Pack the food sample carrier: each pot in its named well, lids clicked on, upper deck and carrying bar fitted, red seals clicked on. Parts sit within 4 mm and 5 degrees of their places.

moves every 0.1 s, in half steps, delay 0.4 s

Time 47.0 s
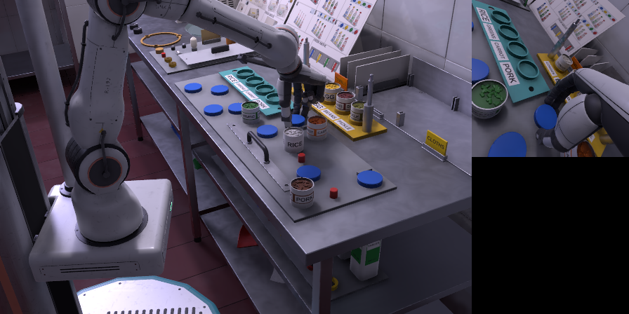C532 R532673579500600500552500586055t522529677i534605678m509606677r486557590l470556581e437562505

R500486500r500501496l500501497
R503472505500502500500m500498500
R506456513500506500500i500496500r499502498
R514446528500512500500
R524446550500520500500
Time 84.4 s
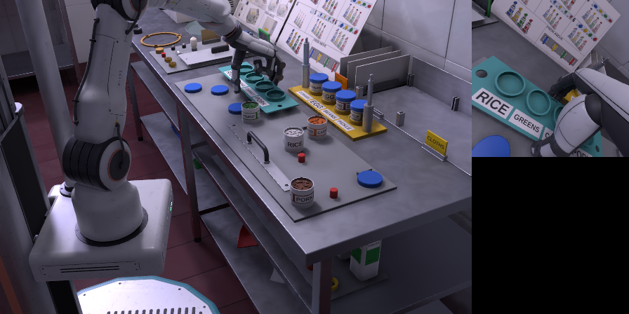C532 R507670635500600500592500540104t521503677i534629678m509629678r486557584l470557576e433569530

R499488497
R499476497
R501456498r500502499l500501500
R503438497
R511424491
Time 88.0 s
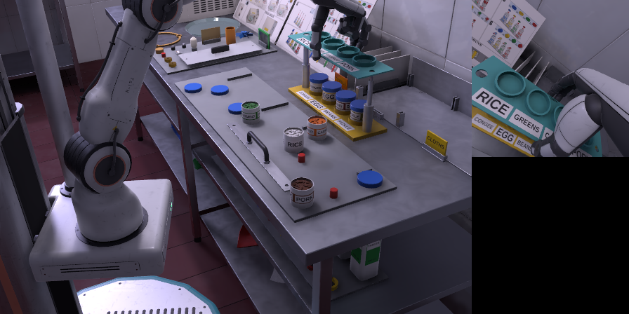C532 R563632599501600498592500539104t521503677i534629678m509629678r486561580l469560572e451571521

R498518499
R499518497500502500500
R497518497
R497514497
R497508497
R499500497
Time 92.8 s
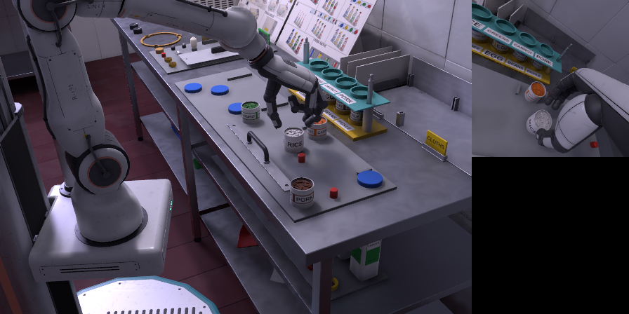C532 R527658544501600501599499513051t522530676i533603678m509603677r486557592l470556583e408559489

R502516501
R502532501t500503500i500498500m500498500
R502538501i500499500m500499500
R500532500t500508499i500497499m500497499r500500497l501500498
R499520497t500501500i501500500m500500501r499500500l501500500
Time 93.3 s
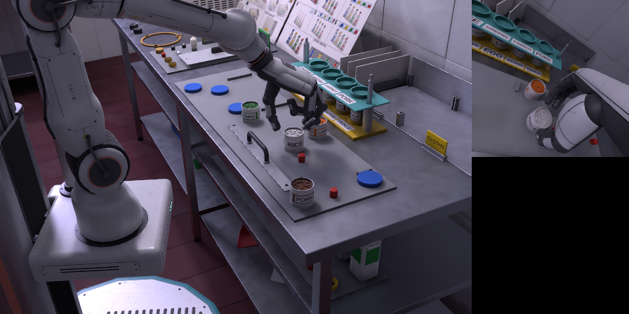C532 R526658544500600500599500512058t521527676i533606678m509606678r486557594l470555585e408559489

R499506497t500505500i500497500m500497500r500500499l500500499
Rt501511499i499494500m500494499r500500496l500500497
Rt501512498i499493499m500493498l501501496
Rt501512497i499493499m500494498r500500496l501501496
Rt501513497i500492498m500494498r500500496l501501496
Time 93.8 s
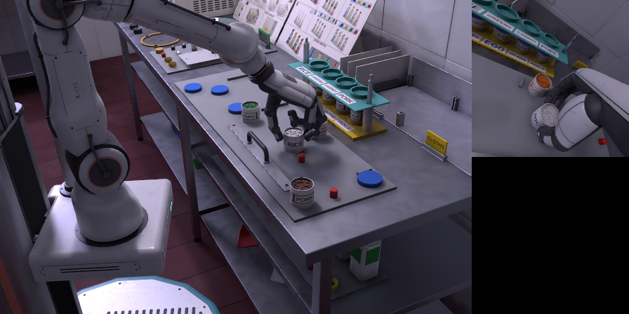C532 R527667544500600500599500512050t521532676i534604678m509604678r486557593l470555584e411558491

R500488500t501514497i499490498m499492498r500501496
R500476500r500501496l500501497
R502456507500498500500i499491499r500501496l500501497
R505440516r499501496l500501497
R513428538500496500500
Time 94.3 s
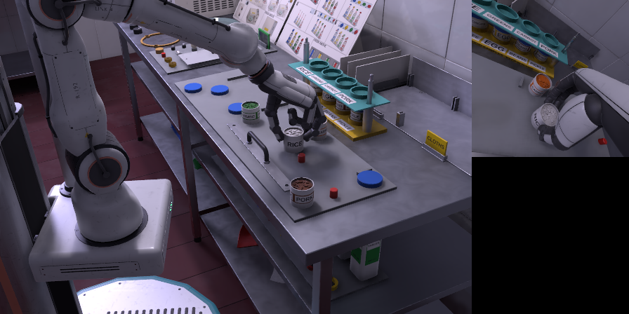C532 R527666544500600500599500512044t522535676i534601678m509601677r486557586l470557577e411558491

R521428559500494500500t500515497r499502498l500501498
R526444578500492500500
R531456588500490500500
R531470594500490500500r500502499
R533476595502490501500
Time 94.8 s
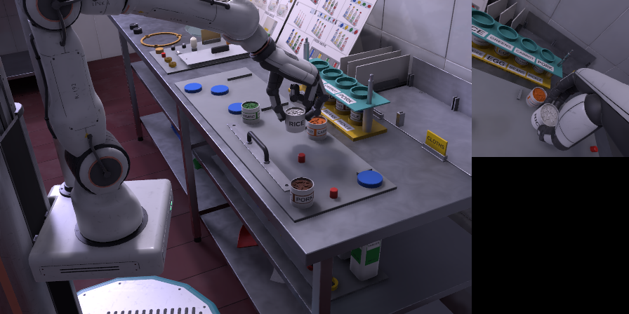C532 R529652550500600500599500514044t522535676i534601678m508600677r486558581l469558574e410558490

R533480595502490501500
R533480595503490499500
R531480594503490499500
R532478596503490499500
R534478597503490499500
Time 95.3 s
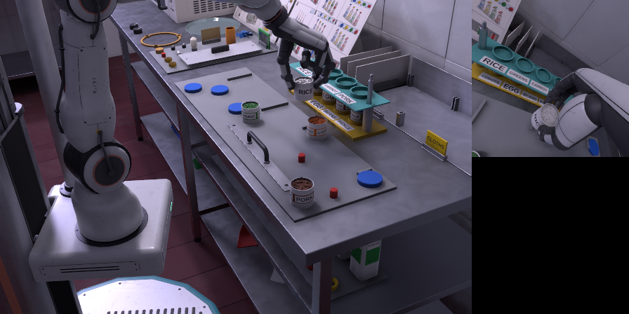C532 R539642578499600499597501523044t521535676i534601678m508600677r486561580l469559572e427560503

R533482595503492497500
R533484595505490497500
R531488594504490499500
R527498584503492499500
R524508571503494497500
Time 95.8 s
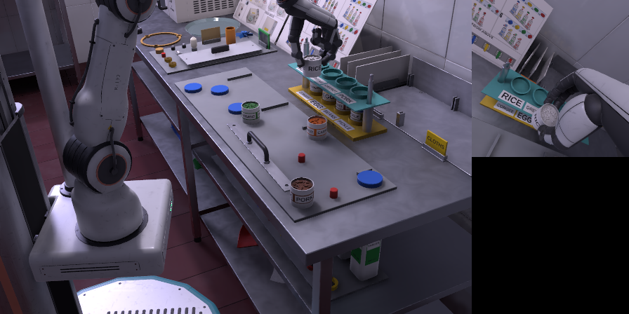C532 R548638604499600498595501532044t521535676i534601678m508600677r486561580l469559572e442567519

R517518545503496497500
R508520521
R503512505503498499500m501494499
R500500500
R499496497503500499500
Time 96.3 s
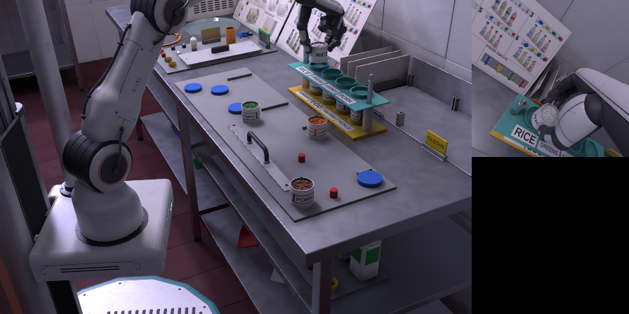C532 R555639625499600498592501538044t521535676i534601678m508600677r486561580l469559572e454579534

R499496497
R499498497
R499504497
R497512497
R497516497
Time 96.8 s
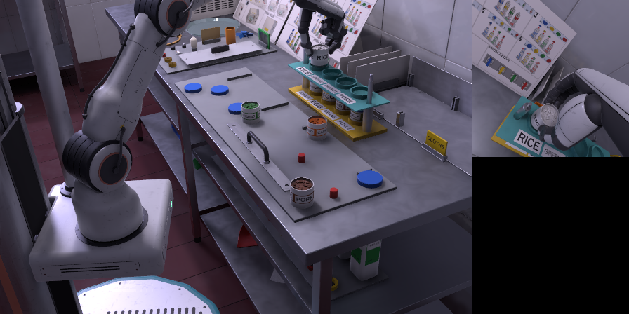C532 R555641626500600500592500539044t521535676i534601678m509601678r486561580l469559572e454579534

R498516499
R498510499
hold
hold
hold
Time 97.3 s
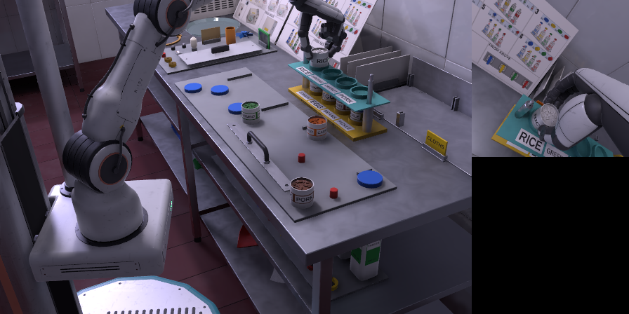C532 R555645626500600500592500539044t521535676i534601678m509601678r486561580l469559572e454579534

Rt501507499i499496499m500497499
Rt501500500i500499500m500499500
Rt500499500i500501500m500501500
Rt500499500i500502500m500502500
Rt500498500i500502500m500503500
R499498497i500502500
R499484497t500495500i500504500m500503500r500499502l500499502
R497464497i500503500r500500505l501497504
R482446490t500496500i500501500r500498505l501497507
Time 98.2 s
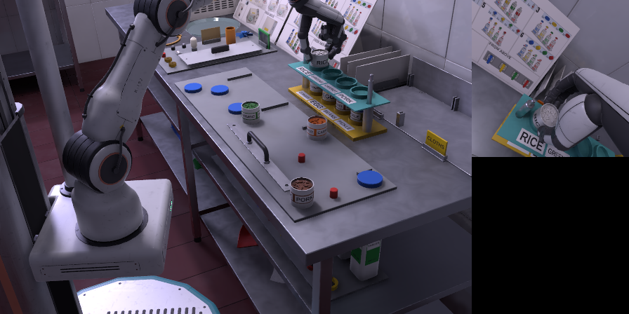C532 R555646626500600500592500539048t521533676i534603678m509603678r486561580l469559572e454579534

R462440481r500495506l501499505
R440456472r500497506l500500503
R422490460r500498505l501500502
R417520452l501500502
R418528447r500500503l501500502
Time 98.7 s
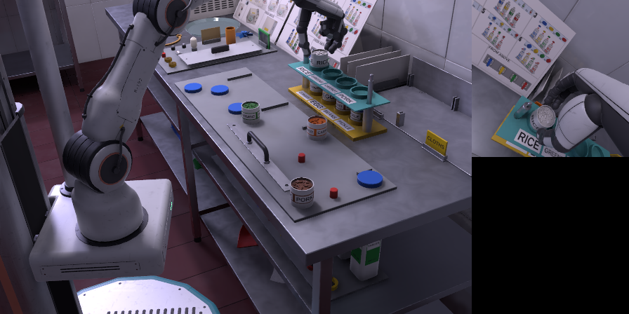C532 R554640626500600500592500539057t521528676i534606678m509606678r486560584l469556577e453578533

R422526441l500500503
R423526438r500501502
R426526436l500500502
R426528436
R430528438
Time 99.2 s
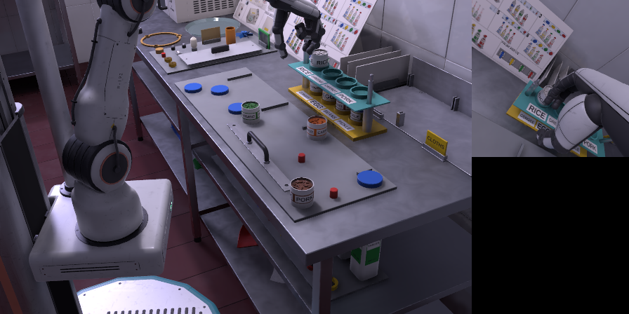C532 R533639614501600501592499539057t521527676i534606678m509606678r486556592l470556582e434564516

R430532438
R433538441
R441544448
R456544461
R473538474
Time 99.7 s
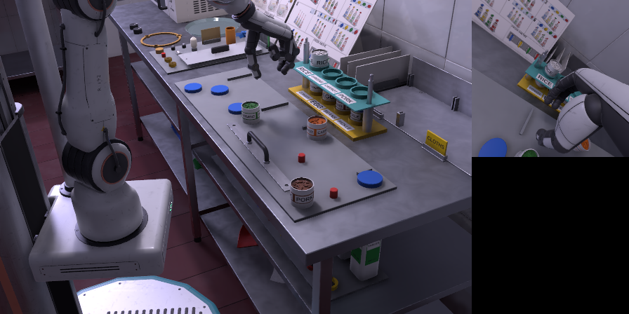C532 R513647597501600501592499539057t521527676i534606678m509606678r486557594l469556584e419559498

R489526488
R497512497
hold
hold
hold
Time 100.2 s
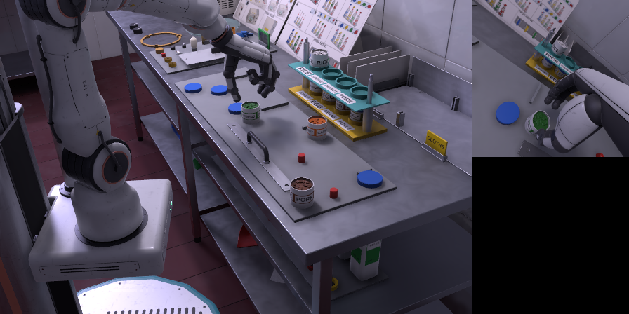C532 R500657586501600500592499539057t521527676i534606678m509606678r486557594l469556584e413558491

hold
hold
R501500498
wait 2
R501498498
hold
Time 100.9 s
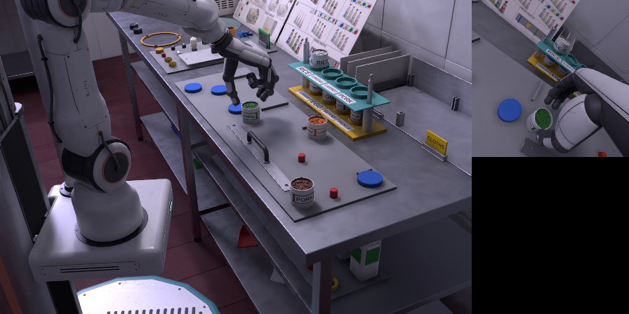C532 R500659587500600500592500539057t521527676i534606678m509606678r486557594l469556584e413558491

R501500498
R501514498
R501530498t500502500i500497500m500497500
R501536498i500498500m500498500
R499532497t501508499i499496499m499496499r500501497l501500498
R499520497t500501500i500499500m500499500r500501500l501500500
Rt500506499i500496499m500496499r500500499l501500499
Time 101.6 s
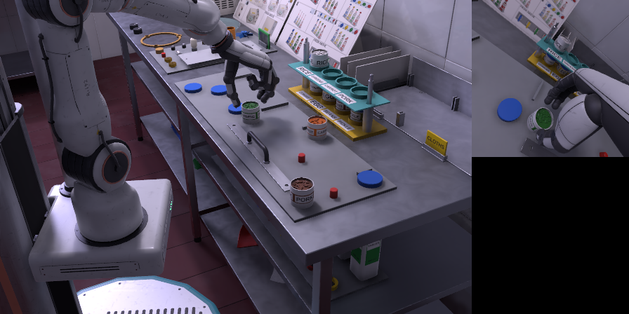C532 R501662587500600500592500539056t521527676i534605678m509606678r486557594l469556584e414558493

Rt500498501i500501501m500501501r500500502l500500501
Rt500500501i500499501m500498501
Rt500497501i500496501m500496501
Rt500501500i500498500m500499500
Rt500508499i500496499m500497499r500500498l500500499
Rt501516497i499494498m500495497r500500496l501500496
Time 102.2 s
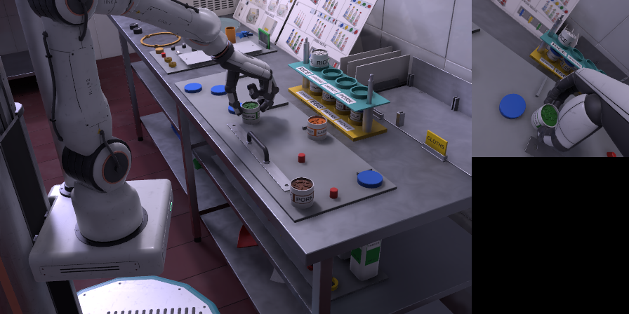C532 R501667587500600500592500539049t521532676i534602678m509602678r486557593l470556584e415558494

Rt501518496i499492498m500492497r500500496
R501496498i499492498r500500496l501501496
R501488498t501517497i499491498m500491498r500500496l501501496
R503476499r500500496
R511458504r499501496l500501497
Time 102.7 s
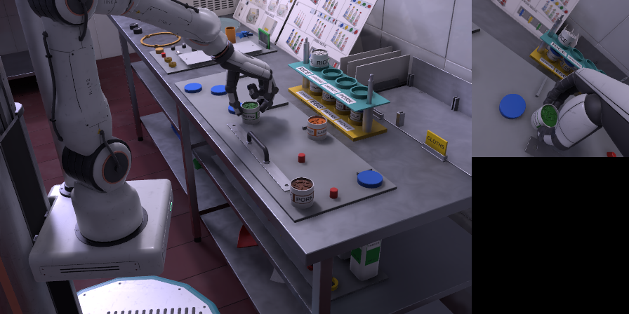C532 R501667587500600500592500539044t521534676i534599678m509600677r486557591l470556582e415558494

R525444508r499501496l500501497
R547436517
R568440524t502517496r500501497l500501497
R583446529
R588456528r500502498l500501498
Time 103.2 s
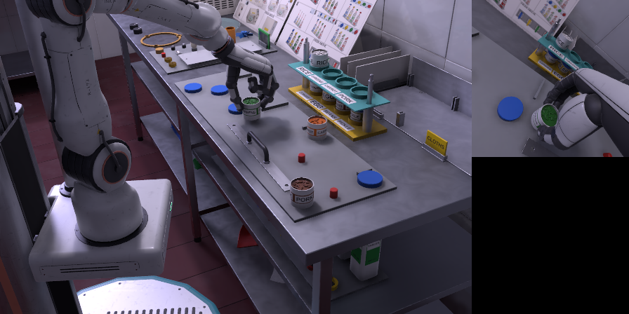C532 R502662587500600500592500539043t521534677i534599678m509599678r486557585l470557577e415558493

R591460531
R591466531r499502499
R593468532
R595468532
R590470533
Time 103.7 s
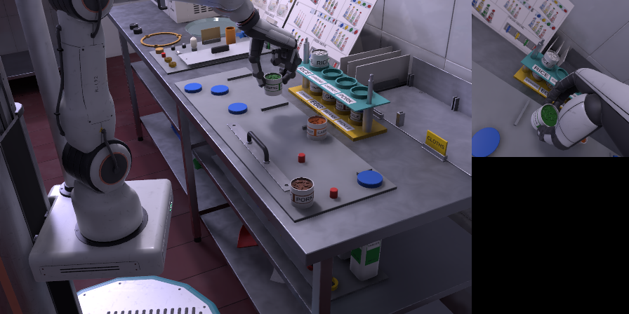C532 R520647594499600499592501539043t521534677i534599678m509599678r486559581l469559573e423559502

R590474533
R583486529
R572500525
R548512515
R523518507
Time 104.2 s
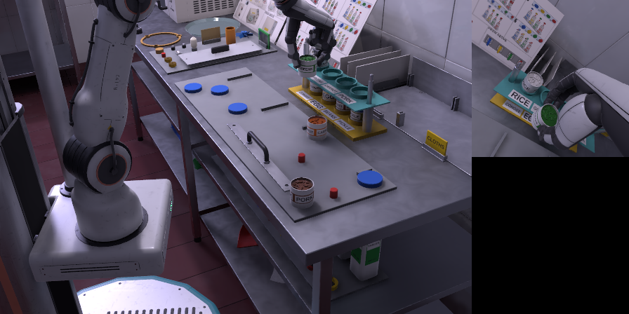C532 R548639604498600499592502539043t521534677i534599678m509599678r485560580l469559572e445568520

R506512502
R500502500
hold
hold
hold
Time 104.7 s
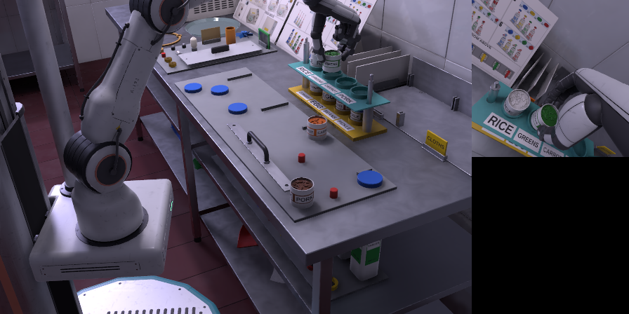C532 R562641609499600499592501539043t521534677i534599678m509599678r485560580l469559572e454575526

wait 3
R496496499
hold
hold
R499496497
R499500497
